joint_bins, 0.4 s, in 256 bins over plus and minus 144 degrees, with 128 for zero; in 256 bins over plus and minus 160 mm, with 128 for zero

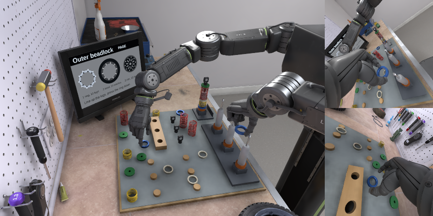R joints 83 16 -100 49 121 -47 -40, 652 -37 45, -7 5 -100, 48 88 1, 33, tips 13 8 104, 13 70 106, 5 36 62, -8 34 55, -18 33 50. L joints 107 62 -102 125 114 -52 -20, 398 120 192, -5 -4 -100, -21 98 -3, 20, tips 12 -15 104, 13 -57 105, 6 -38 53, -8 -35 48, -18 -34 43. Torso joints 766. Base. Camera 717 581 601, -16 -81 -57, -98 18 3

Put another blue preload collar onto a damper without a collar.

128 128 128 127 128 128 128 104 128 128 128 128 128 128 128 128 128 128 128 128 128 128 128 129 130 126 130 128 129 128 16 128 128 128 128 127 128 128 129 129 128 128 128 128 128 128 128 128 128 128
